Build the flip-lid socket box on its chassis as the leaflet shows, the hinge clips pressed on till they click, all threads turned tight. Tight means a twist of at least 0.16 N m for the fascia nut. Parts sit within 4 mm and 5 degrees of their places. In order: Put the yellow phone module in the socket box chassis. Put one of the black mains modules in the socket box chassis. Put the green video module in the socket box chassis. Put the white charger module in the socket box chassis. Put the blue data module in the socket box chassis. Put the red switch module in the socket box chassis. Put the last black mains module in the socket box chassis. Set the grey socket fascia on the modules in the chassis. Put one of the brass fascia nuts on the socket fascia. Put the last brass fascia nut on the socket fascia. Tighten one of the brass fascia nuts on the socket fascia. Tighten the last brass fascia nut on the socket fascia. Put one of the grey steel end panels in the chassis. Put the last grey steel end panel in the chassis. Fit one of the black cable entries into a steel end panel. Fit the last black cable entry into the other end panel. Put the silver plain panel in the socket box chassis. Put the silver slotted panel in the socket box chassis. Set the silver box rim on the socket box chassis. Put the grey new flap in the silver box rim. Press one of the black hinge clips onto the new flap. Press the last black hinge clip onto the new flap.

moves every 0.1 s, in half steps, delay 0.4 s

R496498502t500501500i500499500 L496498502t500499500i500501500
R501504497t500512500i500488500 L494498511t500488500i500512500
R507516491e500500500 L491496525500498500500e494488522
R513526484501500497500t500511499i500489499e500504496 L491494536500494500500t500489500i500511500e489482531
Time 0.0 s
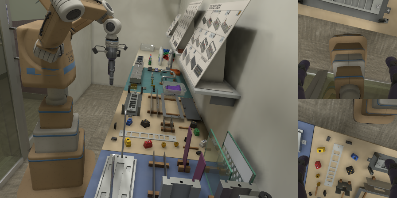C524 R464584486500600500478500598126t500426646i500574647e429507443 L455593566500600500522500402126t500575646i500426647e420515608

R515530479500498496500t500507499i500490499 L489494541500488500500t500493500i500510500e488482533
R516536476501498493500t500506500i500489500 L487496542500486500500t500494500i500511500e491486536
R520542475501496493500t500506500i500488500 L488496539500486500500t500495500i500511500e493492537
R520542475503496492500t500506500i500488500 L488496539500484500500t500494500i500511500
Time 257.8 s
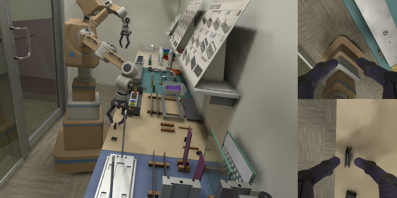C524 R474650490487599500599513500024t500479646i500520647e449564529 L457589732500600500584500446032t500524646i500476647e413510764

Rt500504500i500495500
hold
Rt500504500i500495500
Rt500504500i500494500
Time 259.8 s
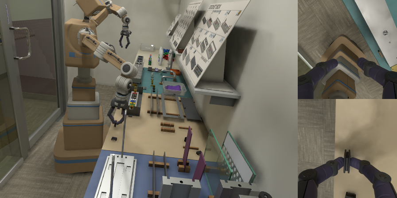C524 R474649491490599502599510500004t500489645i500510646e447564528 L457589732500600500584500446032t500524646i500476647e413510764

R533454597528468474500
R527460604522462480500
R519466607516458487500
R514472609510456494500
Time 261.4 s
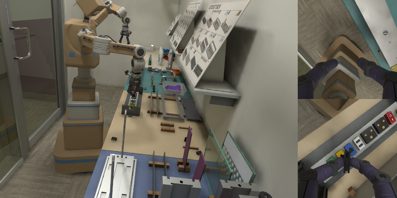C524 R492632560493595532563480575004t500489645i500510646e445554526 L457589732500600500584500446032t500524646i500476647e413510764

R508500615482466492500e573478600
R505496613482468492500e565470612
R500496606482470492500e554474618
R497496588484476492500
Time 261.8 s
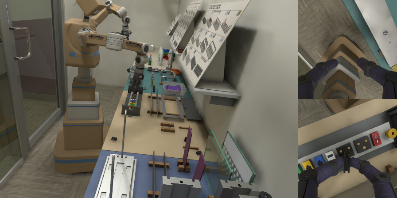C524 R494635583489598517541489590004t500489645i500510646e459550538 L457590732500600500584500446032t500524646i500476647e413509764

R493498568486482493500
R492498559487484494500e518486581
R493498552489484494500e510480584
R494496548491486493500e506486573
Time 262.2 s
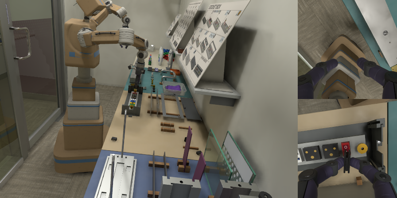C524 R496635605492600501519500598004t500489645i500510646e473544561 L457590732500600500584500446032t500524646i500476647e413509764

R491496542491488495500e504496563
R493498526495492498500e502500542
hold
hold
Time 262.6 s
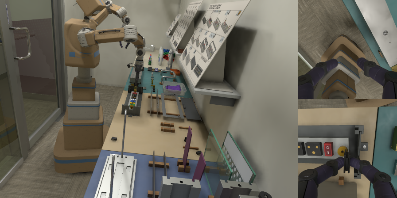C524 R495635617497600491507509599004t500489645i500510646e477541578 L457590732500600500584500446032t500524646i500476647e413509764

R497496497
hold
hold
hold
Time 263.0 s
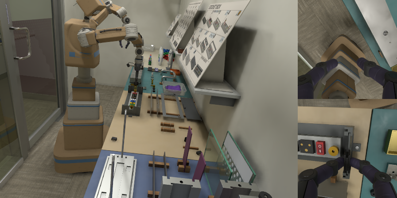C524 R494635622499599488503513599004t500489645i500510646e477540587 L457590732500600500584500446032t500524646i500476647e413509764

hold
R498498496
R500498494
hold
R499498498
hold
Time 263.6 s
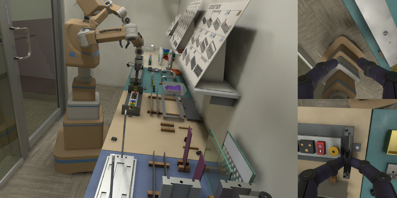C524 R494635622499599488503512599004t500489645i500510646e477540586 L457589732500600500584500446032t500524646i500476647e413509764

hold
R497502499509502501500
R498508501517504500500
R497510499515502500500
R497510499509500501500
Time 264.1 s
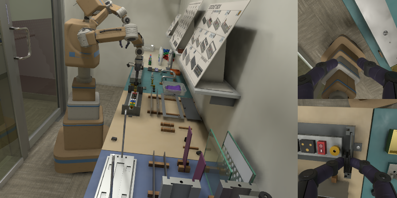C524 R495635621499599488503512599004t500489645i500510646e477540586 L457590732500600500584500446032t500524646i500476647e413509764

R497510499
R497510499
hold
hold
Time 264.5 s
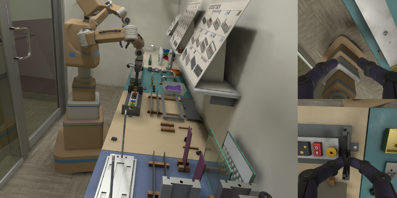C524 R495637621499600496505504600004t500489645i500510646e477542580 L457589732500600500584500446032t500524646i500476647e413509764

R497498499
hold
R497500499
R498510501
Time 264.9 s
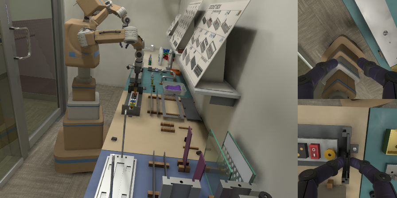C524 R495639621498600498504502600004t500489645i500510646e477544579 L457590732500600500584500446032t500524646i500476647e413509764

R498520501
R497522499
R497518499
R497510499
hold
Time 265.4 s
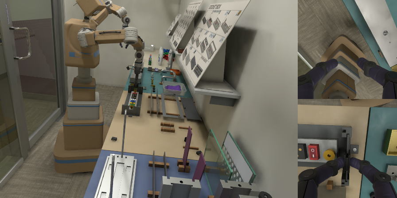C524 R495641621498600498504503600004t500489645i500510646e478544579 L457589732500600500584500446032t500524646i500476647e413509764

hold
hold
Rt500507497i500488494
Rt500499500i500499500
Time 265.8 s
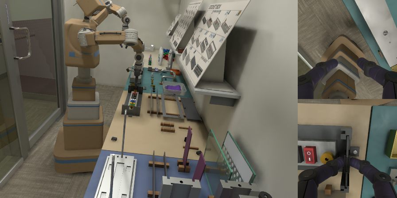C524 R495644621498600498504502600004t500489645i500509646e478547580 L457589732500600500584500446032t500524646i500476647e413509764

Rt500498500i500502500
Rt500496500i500504500
Rt500496500i500504500
hold
Rt500499500i500504500
hold
R497490499t500499501i500503500
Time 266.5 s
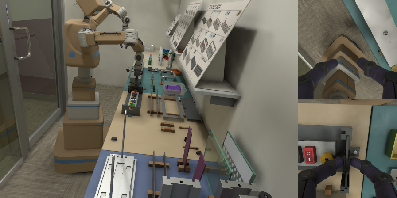C524 R495645621498600498504502600010t500485645i500512646e478547580 L457590732500600500584500446032t500524646i500476647e413509764

R498476501
R498466501
R497464499
R499472498
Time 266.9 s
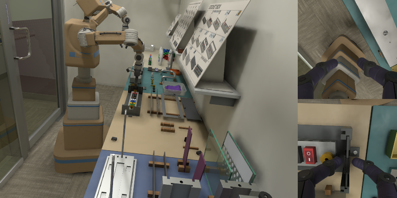C524 R495645621498600498504502600016t500483645i500516646e478547580 L457589732500600500584500446032t500524646i500476647e413509764

R497486499
hold
hold
hold
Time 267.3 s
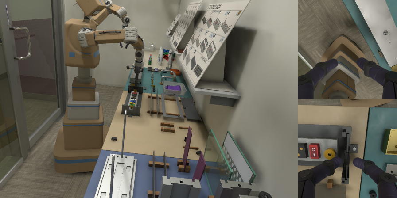C524 R495638621499600498504502600019t500482646i500517647e477544579 L457589732500600500584500446032t500524646i500476647e413509764

R504486498499488498500t500497500i500503500
R510476498500474496500
R517472495501456493500t500498500
R521474494501444493500i500501500e492472497
R523476493499440492500
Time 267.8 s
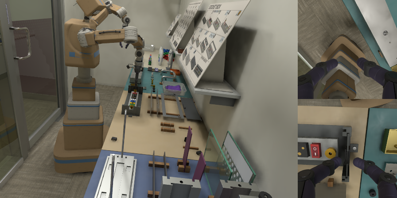C524 R495638621498600498504502600019t500482646i500517647e477543579 L457590732500600500584500446032t500524646i500476647e413509764

R526478494499438492500
R526482494499438492500
R527484493496440491500
R527492491496452491500
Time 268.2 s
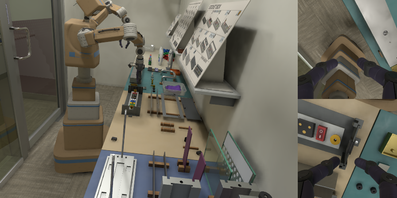C524 R499632620504600499470502595024t500479646i500520647e476539578 L457589732500600500584500446032t500524646i500476647e413509764

R523500493498464494500
R513502495498482496500
R504500498499494498500
hold
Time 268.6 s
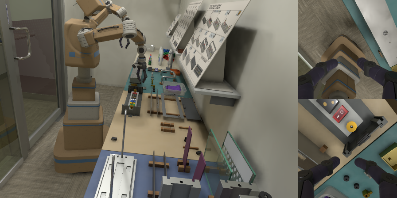C524 R505629619510599500433507574024t500479646i500520647e475535577 L457589732500600500584500446032t500524646i500476647e413509764

hold
hold
hold
B500499500
B499494500
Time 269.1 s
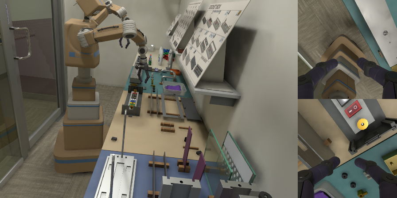C524 R508630619512599501425509565024t500479646i500520647e475535577 L457589732500600500584500446032t500524646i500476647e413509764

B499486500
B498477500
B497470501
B497463501
B497457500
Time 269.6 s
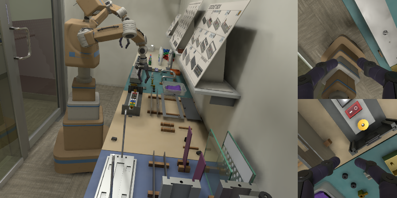C524 R508630617512599500425509565024t500479646i500520647e475535576 L457590731500600500584500446032t500524646i500476647e413509763

B496450500
B495444501
B494440501
B494435500
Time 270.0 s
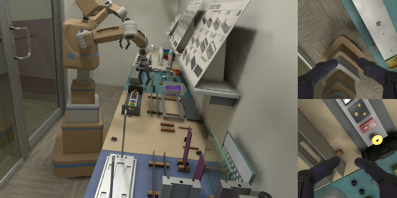C524 R510630604512599501425509565024t500479646i500520647e477535564 L459589717500600500584500446032t500524646i500476647e414509751

B494432500
B494430501
B494428501
B494426501
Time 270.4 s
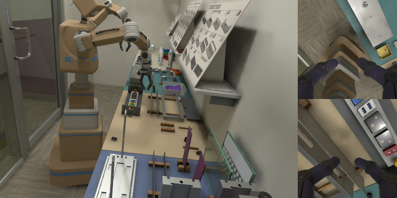C524 R514630580512599501425509565024t500479646i500520647e480535541 L462590693500600500585500447032t500524646i500476647e417509729

B494427501
B493426501
B493430500
B494431500
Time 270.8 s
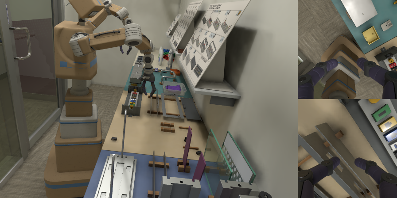C524 R518630551512599501425509565024t500479646i500520647e484535513 L466589664500600500585500447032t500524646i500476647e421509700

B495434500
B495439501
B495444501
B495449501
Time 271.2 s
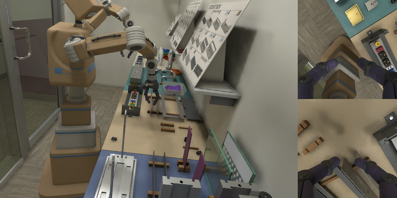C524 R522630521512599501424509565024t500479646i500520647e489535483 L470589634500600500585500447032t500524646i500476647e425509670

B496455500
B497462500
B497471500
B498477501
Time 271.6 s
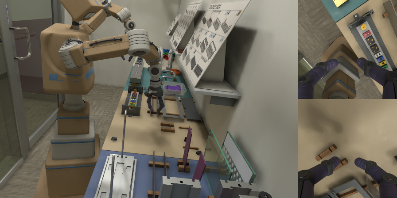C524 R526630497512599501424509565024t500479646i500520647e493535457 L474589609500600500585500447032t500524646i500476647e429509644

B499485500
hold
hold
hold
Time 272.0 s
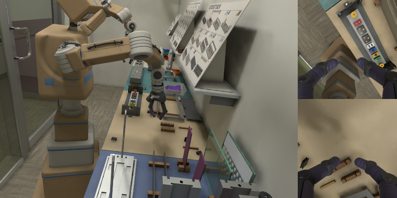C524 R528630482512599501424508565024t500479646i500520647e495535441 L476589594500600500585500447032t500524646i500476647e431509628

hold
hold
R509502494499492498500
R520508492498480496500
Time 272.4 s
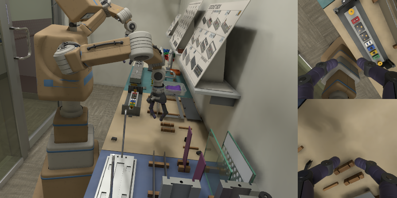C524 R529630479512599501424509565024t500479646i500520647e496535437 L476590592500600500585500447032t500524646i500476647e432509624

R526510489496462495500
R528512489494448491500e505518496
R529510491493440488500e506522493
R526510489491438489500e505522491
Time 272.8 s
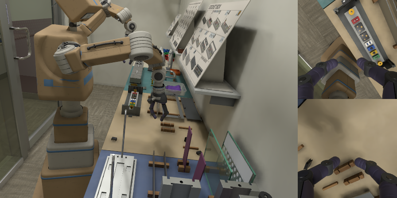C524 R530631479513599501422509562024t500479646i500520647e496535437 L476589592500600500585500447032t500524646i500476647e432509624

R525508492488436487500e504518494
R524510495488436487500e504520494
R524508495488436487500e503514497
R523508493486436486500e502514495
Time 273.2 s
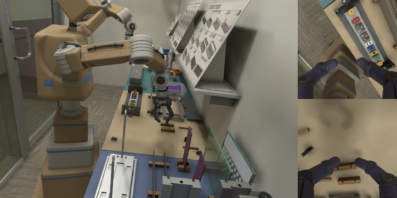C524 R537634477518598502405517527024t500479646i500520647e496538436 L476589592500600500585500447032t500524646i500476647e432509624

R521508494484436487500e504528488
R522508495484438487500e504530490
R522508495484438487500e502516495
R522508495483438485500e503518497
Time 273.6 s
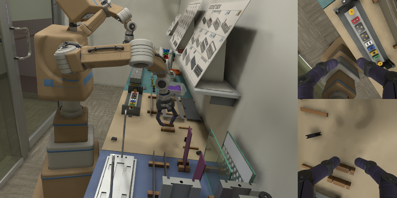C524 R542636476525597504405525481024t500479646i500520647e497541434 L476590592500600500585500447032t500524646i500476647e432509624

R521506498481438486500e502518495
R520508496479438485500e503520497
R522508495479440485500e502514499
R523508497479440485500e502514499
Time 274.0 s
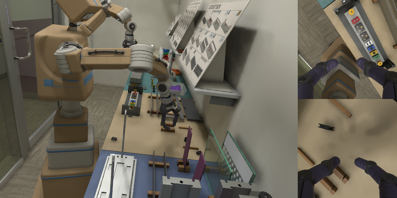C524 R548638475531595506426528439024t500479646i500520647e497545432 L476589592500600500585500447032t500524646i500476647e432509624

R524506497477440486500e501518497
R526506496476440484500e502516499
R524512497474440485500e503522501
R527508498474442483500e504518505
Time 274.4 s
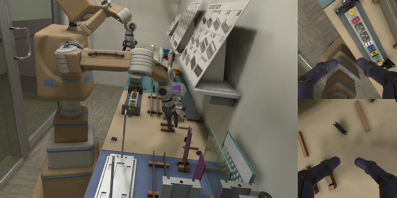C524 R553641474538592507463522410024t500479646i500520647e498548431 L476590592500600500585500447032t500524646i500476647e432509624

R530510499474444485500e505520507
R530510499476448484500e503520507 Le506502498
R532510498482462488500e503520512
R527508498489478494500
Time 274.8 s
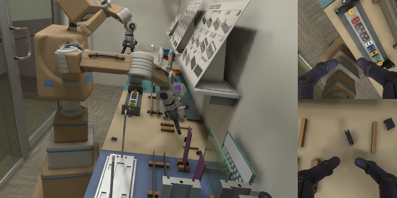C524 R559643473544589509507506400024t500479646i500520647e498552430 L476589592500600500585500447032t500524646i500476647e432510624

R517504500
R504498500499498498500
hold
hold
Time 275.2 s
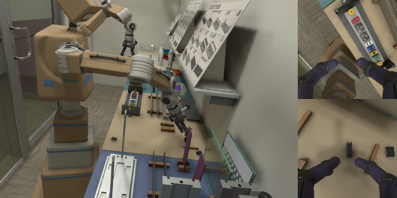C524 R566646473549586510538489408024t500479646i500520647e498555431 L476590592500600500585500447032t500524646i500476647e432510624

R505512502
R514528503
R517534504499500498500
R517528504
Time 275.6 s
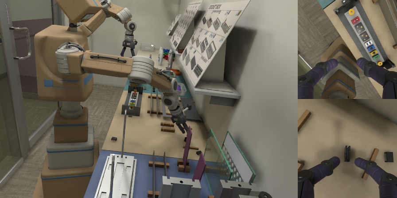C524 R567646473550586510540488409024t500479646i500520647e499556433 L476589592500600500585500447032t500524646i500476647e431510624

R507516501
R500504500
hold
Rt500506500i500495500
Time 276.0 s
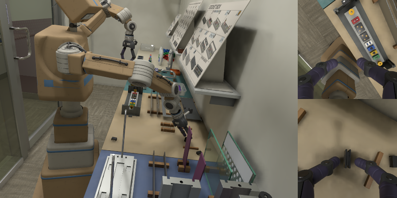C524 R571652474550586510540488409024t500479646i500520647e499560436 L476590592500600500585500447032t500524646i500476647e432510624

hold
Rt500506500i500495500
Rt500506500i500495500
Rt500506500i500495500
Rt500506500i500495500
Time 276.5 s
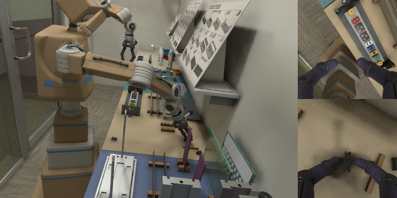C524 R572654474550586510539488409022t500480646i500520647e500562438 L476589592500600500585500447032t500524646i500476647e431510624

Rt500501499i500499499
Rt500506497i500490496
Rt500512494i500481491
Rt500516492i500476488
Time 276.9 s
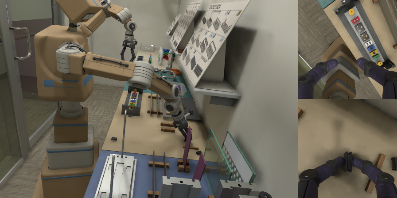C524 R572654474550586510539488409009t500488646i500514647e500562438 L476589592500600500585500447032t500524646i500476647e431510624

Rt500516492i500478489
Rt500516492i500478489
hold
hold
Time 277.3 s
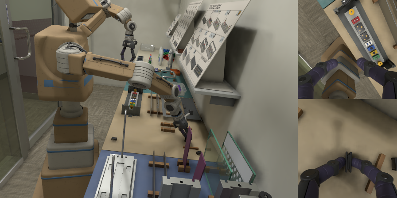C524 R572654474550586510539488409005t500490646i500512646e500562438 L476589592500600500585500447032t500524646i500476647e432510624

R496480500
R492464501
R479460502503506503500
R464468502507516508500
R457472500515530516500
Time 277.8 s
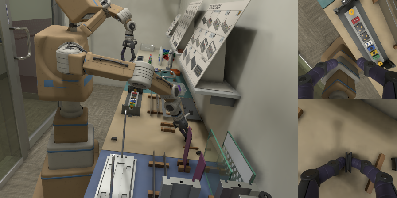C524 R572654474550586510539488409004t500490646i500511646e500562438 L476589592500600500585500447032t500524646i500476647e431510624

R455472501519540520500
R453474502522550523500
R453474502521554526500
R457474500521558526500
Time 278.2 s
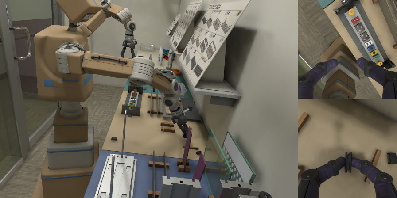C524 R568647474549587510535491407004t500490646i500511646e499557434 L476589592500600500585500447032t500524646i500476647e431510624

R457476500519558527500
R460478501517558526500
R461478501513558527500
R462478502511558526500
